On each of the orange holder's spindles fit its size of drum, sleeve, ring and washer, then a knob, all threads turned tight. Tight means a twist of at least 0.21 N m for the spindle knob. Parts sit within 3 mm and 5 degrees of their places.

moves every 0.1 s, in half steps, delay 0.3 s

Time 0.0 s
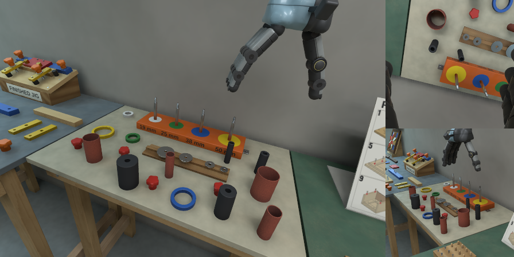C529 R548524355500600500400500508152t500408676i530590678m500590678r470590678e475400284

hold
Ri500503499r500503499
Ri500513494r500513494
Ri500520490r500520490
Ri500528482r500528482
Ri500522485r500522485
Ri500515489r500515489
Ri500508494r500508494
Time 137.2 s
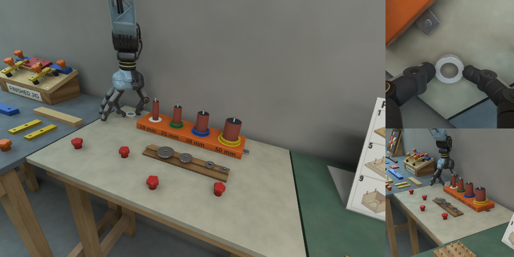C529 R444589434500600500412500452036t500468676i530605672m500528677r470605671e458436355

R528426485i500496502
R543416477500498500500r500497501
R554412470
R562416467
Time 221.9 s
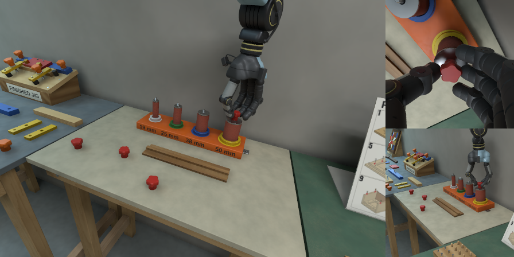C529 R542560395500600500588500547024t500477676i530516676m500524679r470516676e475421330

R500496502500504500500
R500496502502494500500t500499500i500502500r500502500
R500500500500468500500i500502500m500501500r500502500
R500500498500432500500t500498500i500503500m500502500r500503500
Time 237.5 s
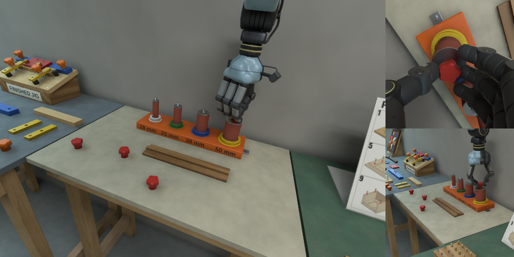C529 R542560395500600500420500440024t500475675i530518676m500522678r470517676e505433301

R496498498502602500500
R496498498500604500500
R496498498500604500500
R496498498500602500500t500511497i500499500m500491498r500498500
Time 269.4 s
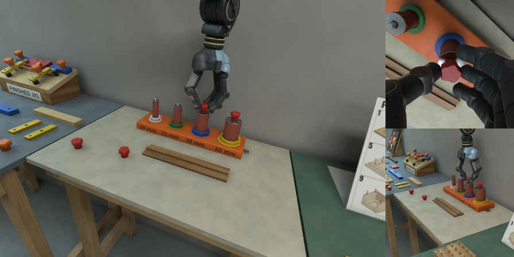C529 R517560404500600500598500518024t500477676i530517676m500524679r470516676e458416336

R500498502500474500500t500499500i500502500m500501500r500502500
R500500500500436500500t500499500i500502500m500501500r500502500e531496478
R500500498500406500500t500495500i500506500m500505500r500506500
R500500498500396500500t500494500i500508501m500505500r500508501
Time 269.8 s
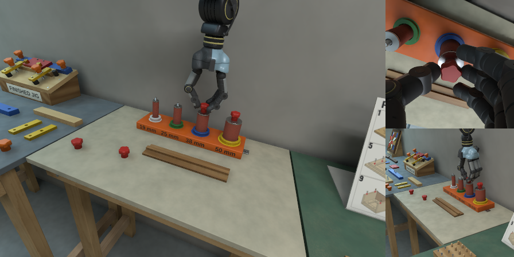C529 R517559404501600500600499500027t500475676i530517676m500525678r470517676e456416338

R500500500500394500500i500508502m500503500r500508502
R500500500498394500500i500506502m500499500r500506502
R500500498498394500500r500504501
R500500498500396500500
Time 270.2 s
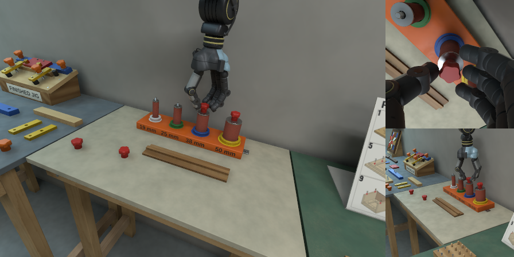C529 R517559404500600500585499553034t500472676i530522676m500529678r470522676e462415333

R500500498500396500500i500501500
R500500498498396500500
R498502500498396500500
R500502502500396500500e544514469
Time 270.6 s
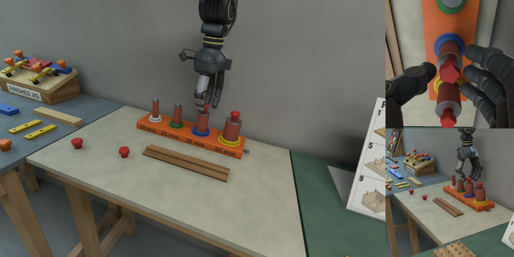C529 R517559404501600500527500596036t500469676i530528678m500529678r470528678e469416327

R502500498500394502500
R502500498498394502500
R498500500498396500500
R498502502500398500500
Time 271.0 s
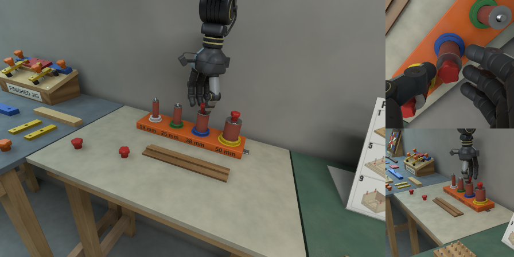C529 R516559404501600500455500589036t500469676i530528678m500528678r470528678e477417322

R500500500500398500500
R502500498500400500500
R498500500500400500500e542522471
R498500500500400500500
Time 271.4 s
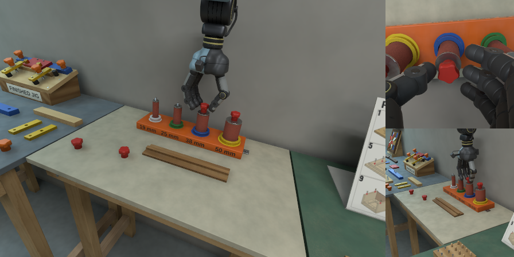C529 R516559404500600500407500536036t500469676i530528678m500528678r470528678e485420316

R500500498498398500500
R500502500498398502500t500501500m500499500
R498502500498400502500t500504500i500496500m500495500r500496500
R500502500500402500500t500505500i500495500m500494500r500495500
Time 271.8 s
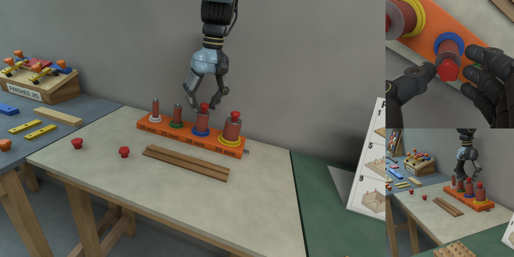C529 R517559404501600500406501467036t500469676i530528678m500528678r470528678e493424310

R500500500500410500500t500505500i500495500m500494500
R498500500500442500500t500500499i500495500m500494500r500495500
R500500498500476500500t500499500i500495500r500495500
Rt500503499i500499500m500498499r500499500
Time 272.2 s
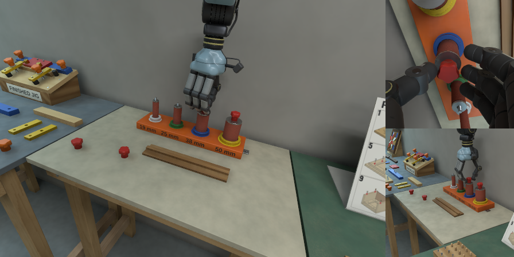C529 R517559404500600500450500413030t500471676i530526678m500525678r470526678e500430306

Rt500508498i500499499m500497498r500499499
Rt500513497i500498499m500495498r500498499
R500500500500522500500t500513496i500496498m500494498r500497498e500500502
R500500500500558500500m500493498r500497499
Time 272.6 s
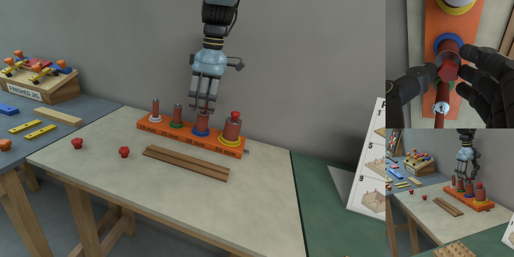C529 R517559404501600500475500403026t500472676i530521678m500521679r470521678e502432304

R500500498500588500500i500497499m500492497r500497499
R498500498502600500500
R498500498502602500500r500499500
R498498498500604500500
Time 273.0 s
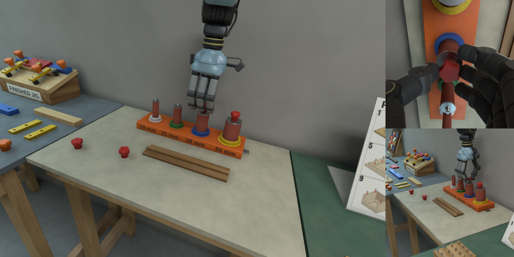C529 R517559404500600500459500409024t500475675i530518676m500522678r470519676e502431305

R498498498500604500500
R498498498500604500500
R498498498500604500500
R498498498500604500500
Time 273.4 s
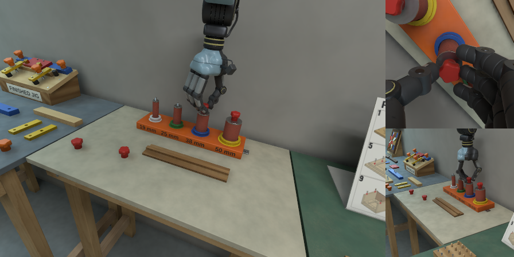C529 R517560404500600501414500449024t500475675i530516676m500522678r470517676e494425310

R496498498500604500500m500491498
R496496498500606500500t500510497e463482524
R496496498500608500500
R496496500500608500500
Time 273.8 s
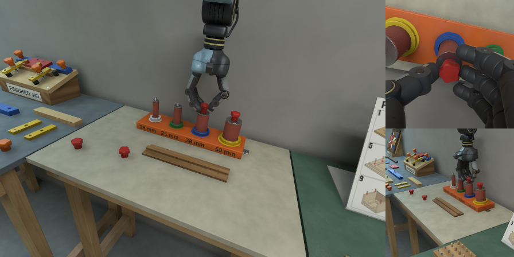C529 R517560404500600500404500527024t500476675i530516676m500523678r470517676e487421315

R496496500500608498500t500510497m500490497
R496496500500608500500m500489497r500499500
R496496500500608500500
R496496502500608500500
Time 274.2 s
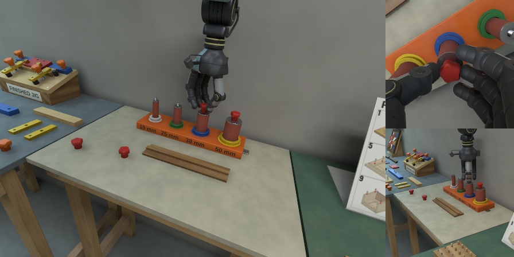C529 R517560404500600500446500584024t500476675i530516676m500523679r470517676e479418321

R496496502500608500500
R496496502500608500500
R496496502500608500500
R496496503500608500500
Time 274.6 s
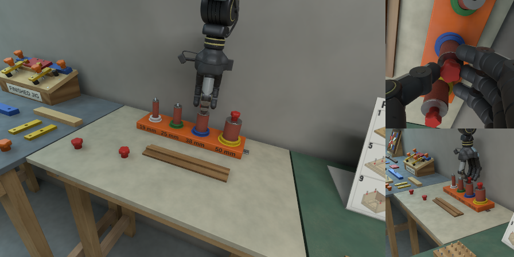C529 R517560404500600500518500598024t500476676i530516676m500523679r470516676e471416327

R498496504500606500500e463498524
R498496504502606500500
R498496504502600500500t500507498i500499500m500491497
R498494504500566500500t500502499m500497499
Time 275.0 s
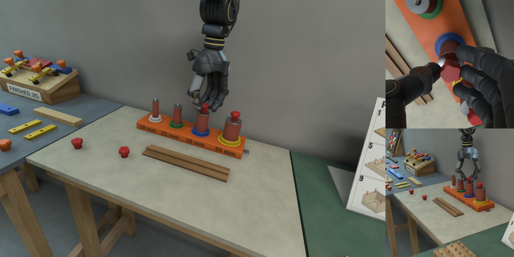C529 R517560403500600500580500560024t500477676i530516676m500524679r470516676e463416333

Rt500499500i500501500m500501500
R500496502500502500500r500501500
R500498500500488500500t500498500i500502500r500502500
R500498500500456500500i500502500m500500499
